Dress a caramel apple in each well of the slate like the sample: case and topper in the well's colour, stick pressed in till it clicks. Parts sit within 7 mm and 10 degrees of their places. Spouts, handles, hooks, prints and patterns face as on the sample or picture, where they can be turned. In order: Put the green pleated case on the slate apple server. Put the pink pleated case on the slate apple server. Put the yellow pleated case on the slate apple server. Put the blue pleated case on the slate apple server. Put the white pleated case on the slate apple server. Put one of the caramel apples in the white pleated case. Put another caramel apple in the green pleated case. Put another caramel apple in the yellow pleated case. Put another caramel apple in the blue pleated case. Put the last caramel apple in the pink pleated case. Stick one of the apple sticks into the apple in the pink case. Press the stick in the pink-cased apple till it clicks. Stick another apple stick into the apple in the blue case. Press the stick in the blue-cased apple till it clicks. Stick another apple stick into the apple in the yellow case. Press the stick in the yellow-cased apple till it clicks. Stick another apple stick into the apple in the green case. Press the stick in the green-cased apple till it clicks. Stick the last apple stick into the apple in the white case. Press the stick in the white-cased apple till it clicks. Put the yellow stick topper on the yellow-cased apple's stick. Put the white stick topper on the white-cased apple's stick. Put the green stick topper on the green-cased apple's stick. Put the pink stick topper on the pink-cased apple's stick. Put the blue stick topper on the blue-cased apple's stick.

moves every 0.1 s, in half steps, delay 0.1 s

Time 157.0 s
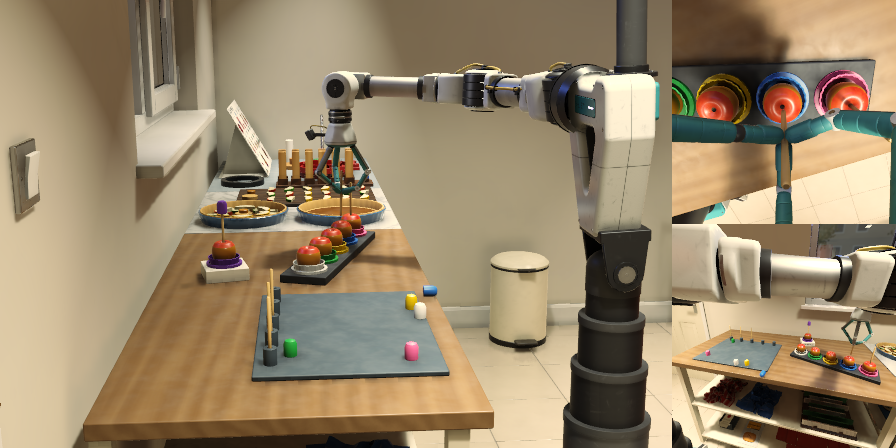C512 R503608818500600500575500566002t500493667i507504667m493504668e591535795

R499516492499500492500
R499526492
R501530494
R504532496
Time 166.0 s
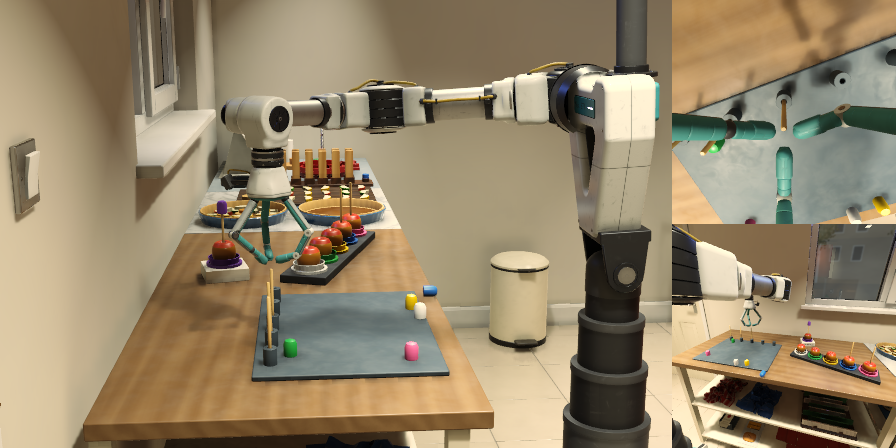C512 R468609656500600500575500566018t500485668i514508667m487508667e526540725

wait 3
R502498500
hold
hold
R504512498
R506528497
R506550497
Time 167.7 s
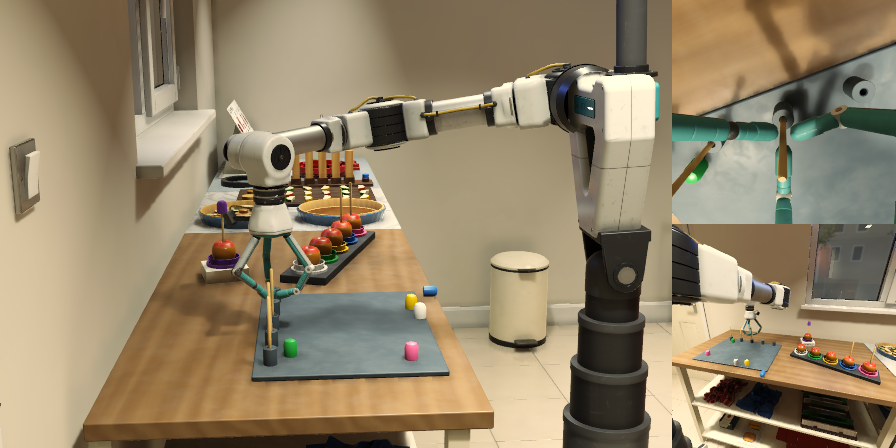C512 R469627656500600500575500566013t500487668i511507667m488506667e526548724

Rt500503500i498499500m502499500
Rt500505500i496497500m504498500
Rt500505500m504498500
Rt500505500i496498500m504498500
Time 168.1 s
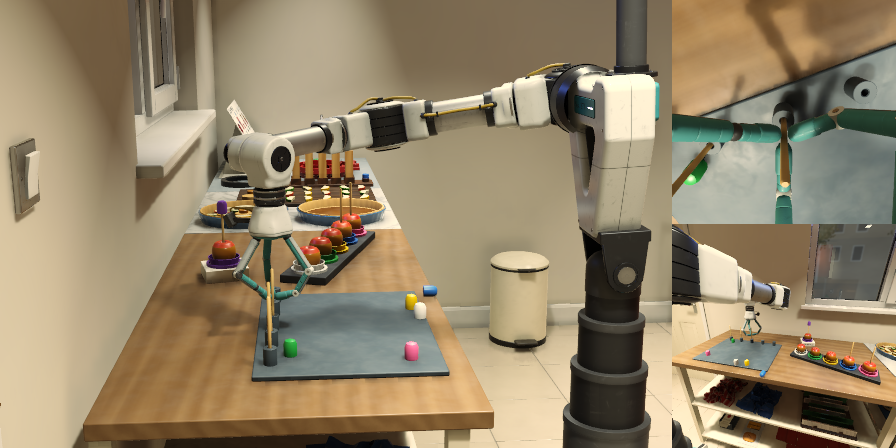C512 R469627656500600500575500566005t500492668i508504667m492505667e527548724

Rt500505500i496498500m504498500
Rt500501499i498499499m502499499
Rt500502497i496498497m504498497
hold
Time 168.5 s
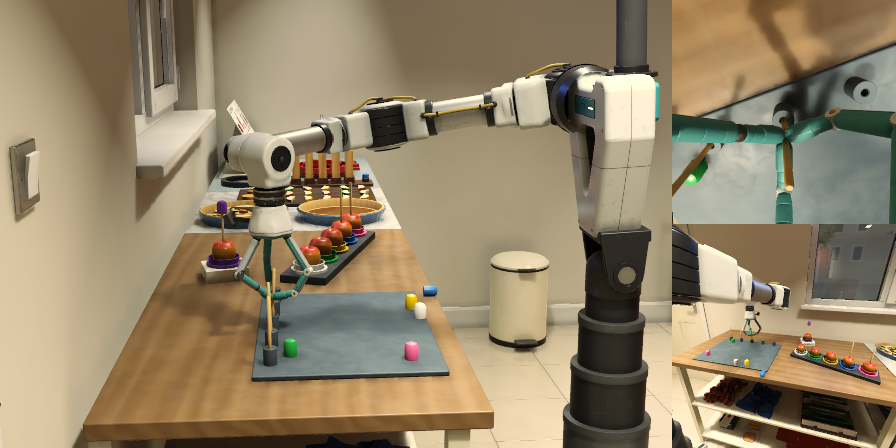C512 R469627656500600500575500566003t500494668i507504668m493504667e527548724

Rm503498498
Ri497498498
hold
hold
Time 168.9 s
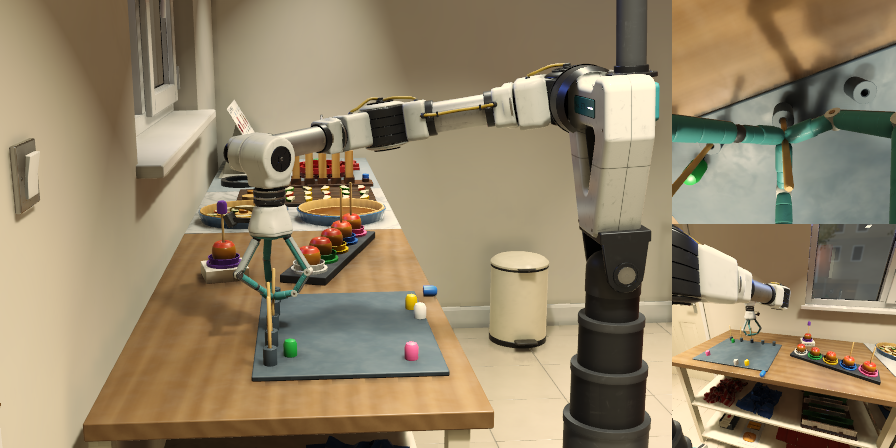C512 R469627656500600500575500566002t500494667i507504667m493504667e527548724

R502480500
R502464500
R502444498
R504432502
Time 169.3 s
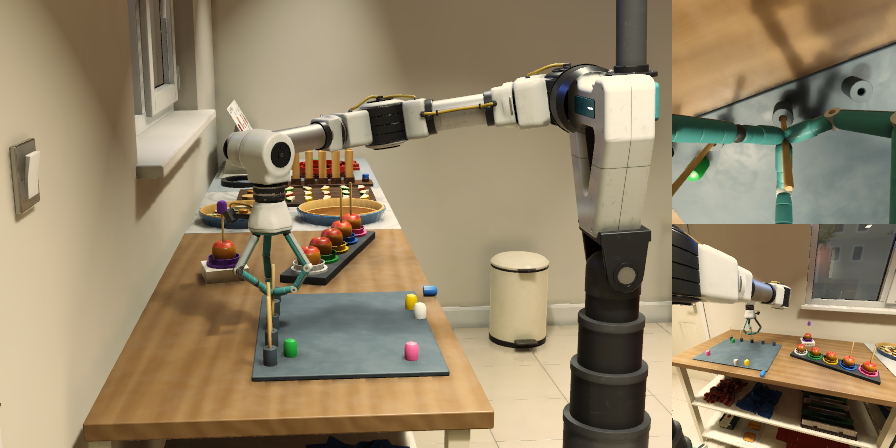C512 R469623656500600500575500566002t500494667i507504667m493504667e526547725

R508416515
R512408537
R517416573
R524430602
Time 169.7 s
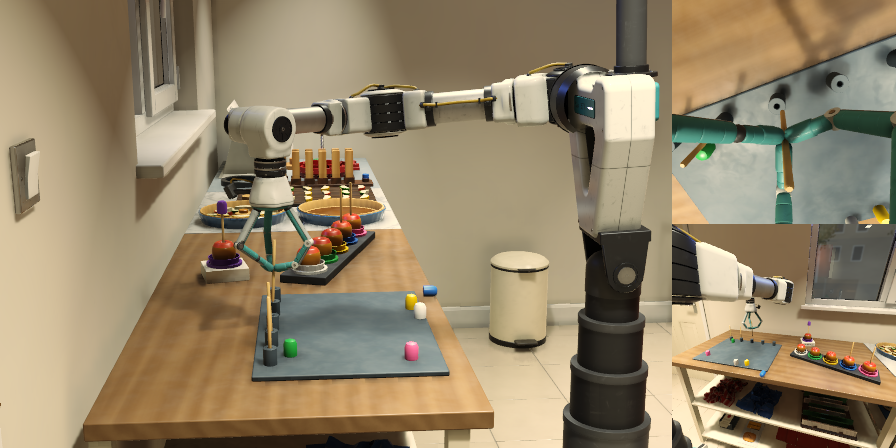C512 R470611661500600500575500566002t500494667i507504667m493504667e527540730

R528446626
R531456636
R532462638
R532468640
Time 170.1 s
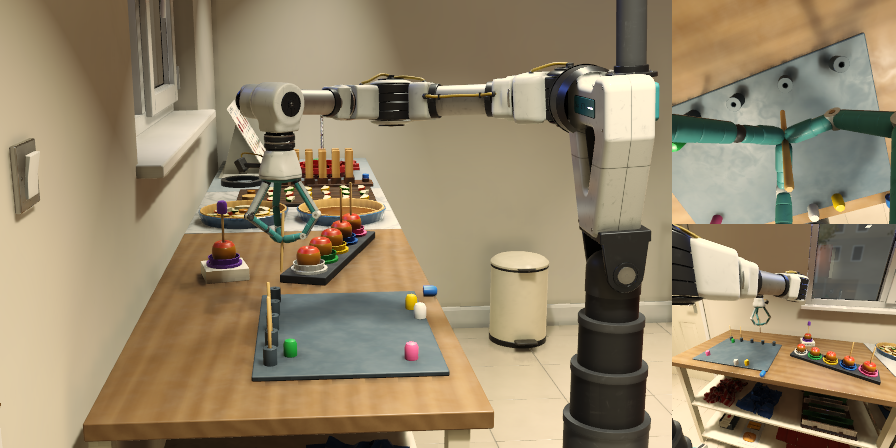C512 R474603681500600499575501566002t500494667i507504667m493504667e534537748

R532474640
R532480642
R532484642
R532490642
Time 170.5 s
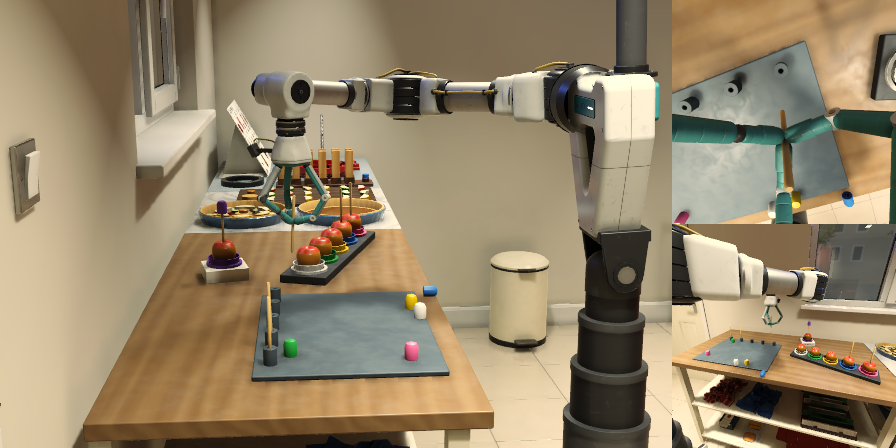C512 R478600704500600499575501566002t500494667i507504667m493504667e544536764

R532494644e578492583
R532496644
R534496643
R534496641
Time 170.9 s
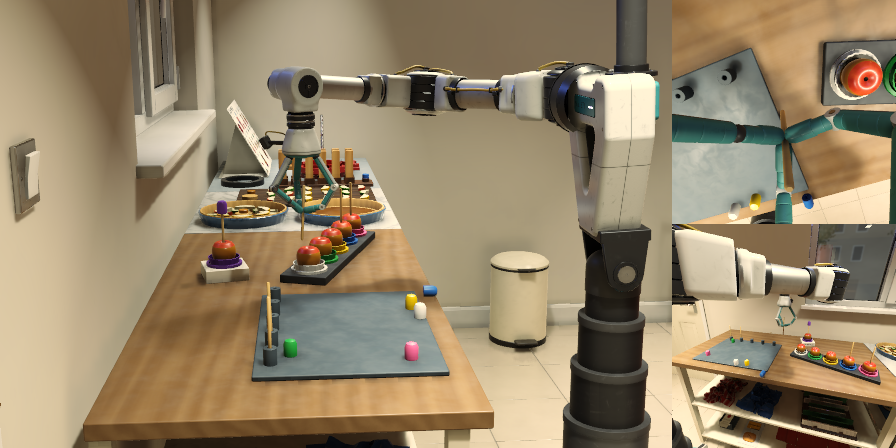C512 R483600726500600499575501566002t500494667i507504667m493504667e557535776

R532498644
R532498644t500502500m504499498
R532498644
R532498644502500500500
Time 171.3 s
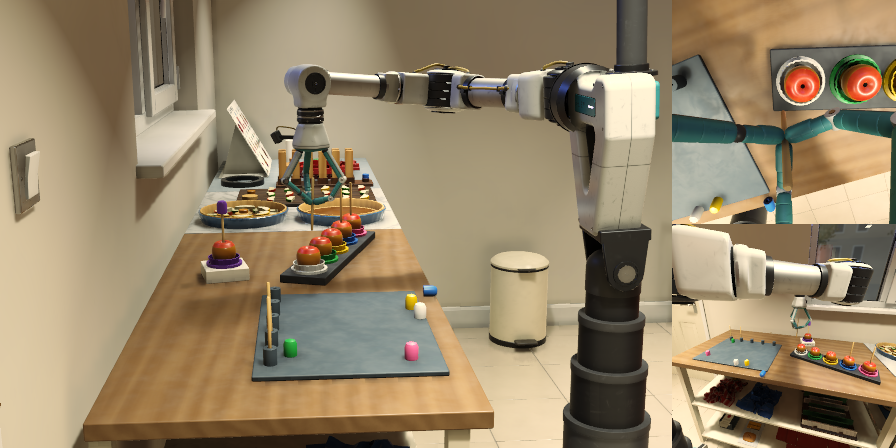C512 R487600749500600499575501566002t500493668i507504667m493504667e569535785

R532498642
R532500644
R532506642
R532512642
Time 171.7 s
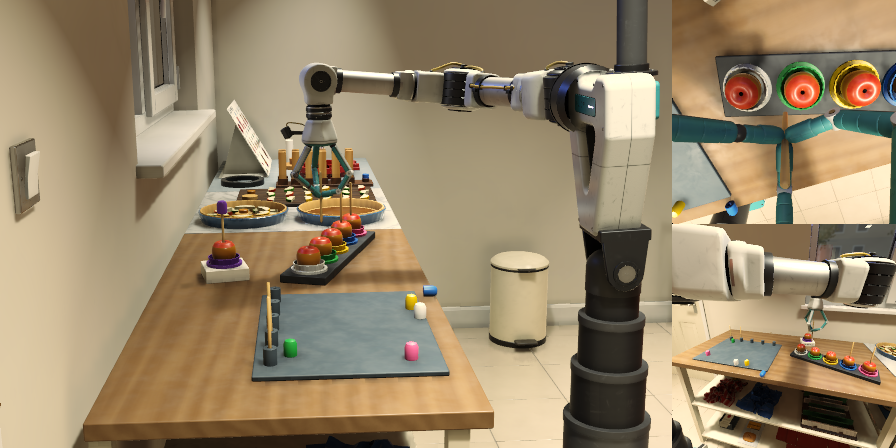C512 R492600772500600500575500566002t500494668i507504667m493504667e579535791

R531520634
R530526624
R523532592
R516532561
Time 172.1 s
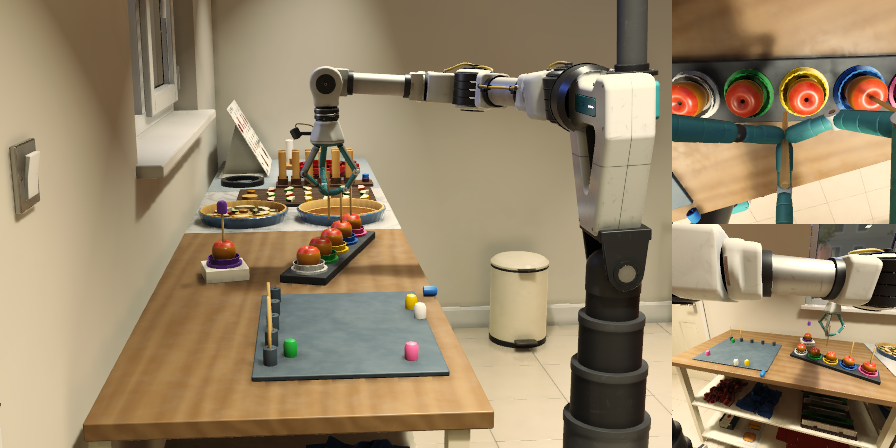C512 R496604792500600500575500566002t500494668i507504667m493504667e586535793

R509524529
R505512512
Rt500502498m503498498
hold
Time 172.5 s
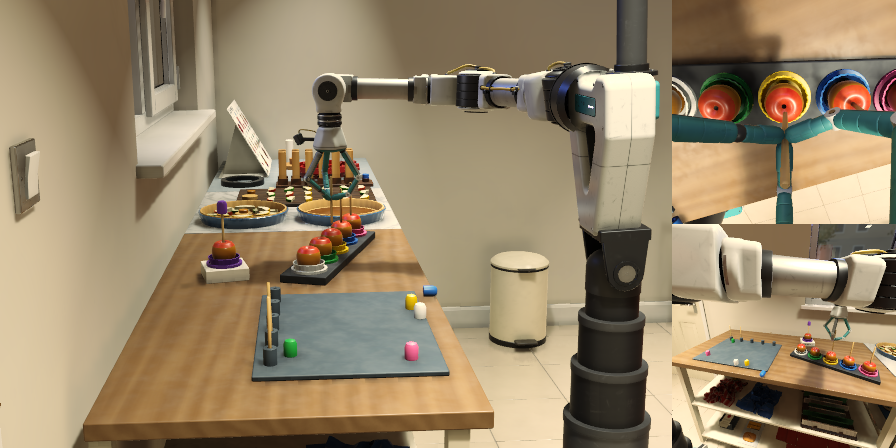C512 R497608796500600500575500566002t500494668i507504667m493504667e587536794

hold
hold
R500510496502500498500
R497522494502500496500
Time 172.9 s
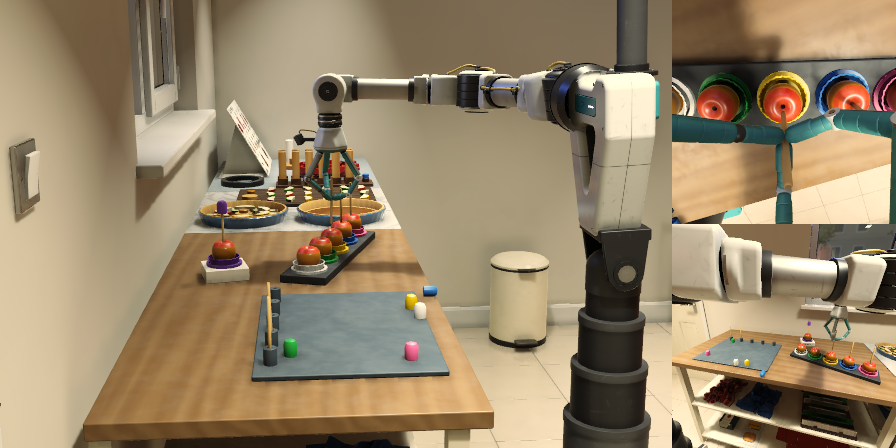C512 R497608796500600500575500566002t500493667i507504667m493504667e587536794

R497530494
R498532496502500498500
R502530496
R502532498
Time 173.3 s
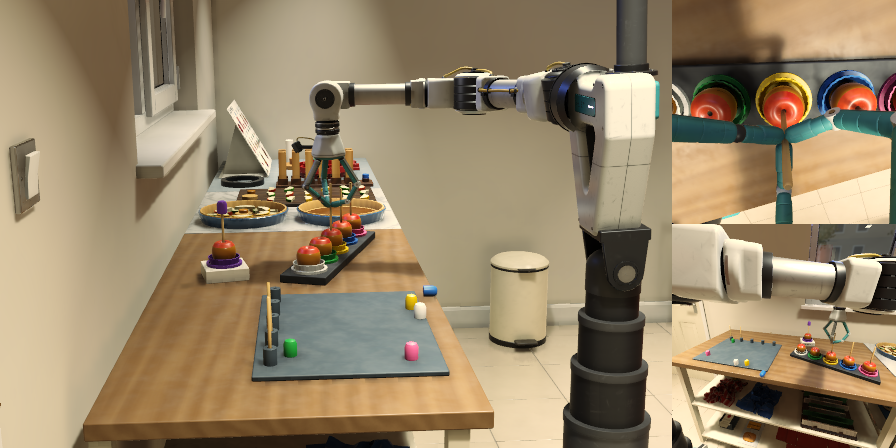C512 R496613796502600501575498566002t500493667i507504667m493504667e585537793

R502532498
R502532498t500501499i498499498m502498498
R502522498t500501500i499499500m501499500
R504512498t500499500i501500500m500501500
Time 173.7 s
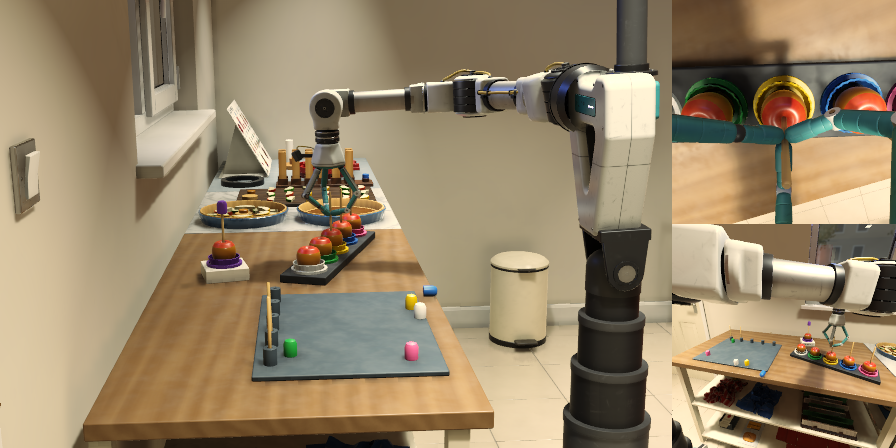C512 R496618796502600501575498566003t500493667i507504667m493504667e585539793

Rt500499500i501501500m499501500
Rt500498500i502501500m498501500
Rt500497500i502501500m498501500
Rt500495500i503502500m496502500
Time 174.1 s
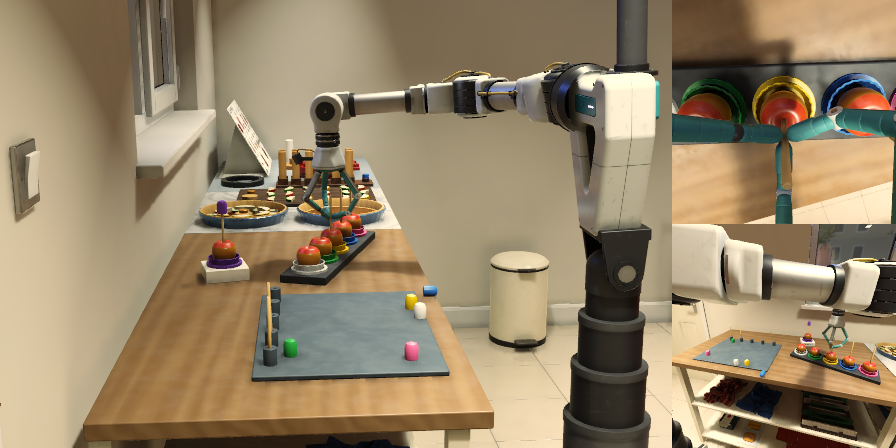C512 R496619796502600501575498566008t500490668i509505667m491505667e585539793

Rm497502500
hold
Rt500499500
R502494498
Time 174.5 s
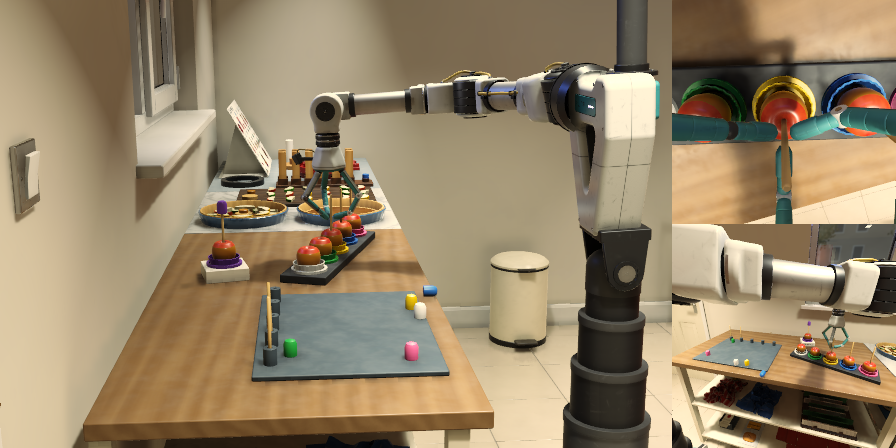C512 R496619796502600501575498566014t500487668i512506667m488507667e585539793

R502480498
R504460498
R504434498
R506416497498500502500
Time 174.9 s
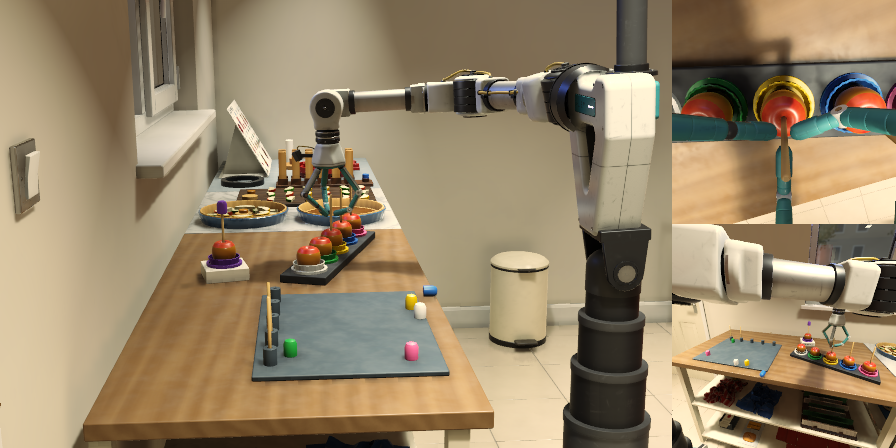C512 R497615796502600501575498566015t500486668i512506667m488507667e585538793

R504416498
R504430498498500504500
R504454498498500502500
hold
